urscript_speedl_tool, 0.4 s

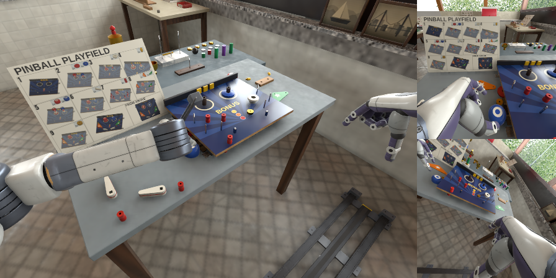R 362 324 340, 0 100 0, -32 0 95, 72, tips 15 -12 123, 15 106 123, 6 43 75, -10 40 66, -21 39 59. L -78 433 456, 36 81 46, 79 0 -61, 44, tips 15 -6 125, 15 -88 126, 6 -44 74, -10 -40 66, -21 -39 60. Base. Head -13 44. Camera 1332, 0 70 72, 100 0 0

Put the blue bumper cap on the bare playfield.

speedl(in_tool([0.000, 0.000, 0.000, 0.00, 0.00, 0.00]), a=5) # right
rq_move(64) # right
set_thumb([0.000, 0.000, 0.000]) # right
set_index([0.000, 0.000, 0.000]) # right
set_middle([0.000, 0.000, 0.000]) # right
set_ring([0.000, 0.000, 0.000]) # right
set_little([0.000, 0.000, 0.000]) # right
speedl(in_tool([-0.042, 0.000, 0.060, 0.00, 0.00, 0.00]), a=5) # left
rq_move(137) # left
set_thumb([0.000, 0.000, 0.000]) # left
set_index([0.000, 0.000, 0.000]) # left
set_middle([0.000, 0.000, 0.000]) # left
set_ring([0.000, 0.000, 0.000]) # left
set_little([0.000, 0.000, 0.000]) # left
set_base([0.000, 0.000, 0.000])
set_head([0.00, 0.00])
